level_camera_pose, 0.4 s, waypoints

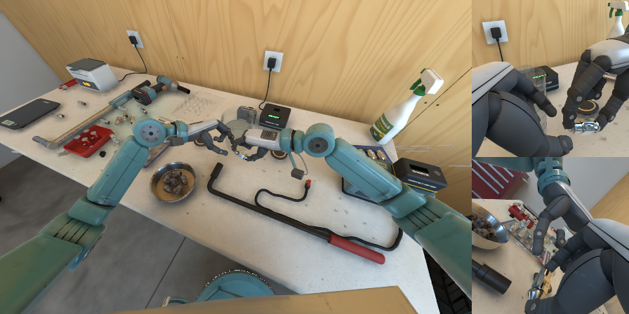R 18 388 319, -47 87 18, -81 -50 32, 26, tips 15 17 124, 15 72 125, 6 45 63. L -25 371 333, 65 74 -16, -47 23 -85, 17, tips 15 -25 124, 15 -70 125, 6 -43 74. Base. Head -4 52. Camera 499, 0 79 62, 100 0 0
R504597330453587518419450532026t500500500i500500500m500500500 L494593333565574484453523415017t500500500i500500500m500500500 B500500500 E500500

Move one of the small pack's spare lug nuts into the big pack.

R504597330453587518419450532011t501516497i503483496m500500501 L497595332571569483456524413017
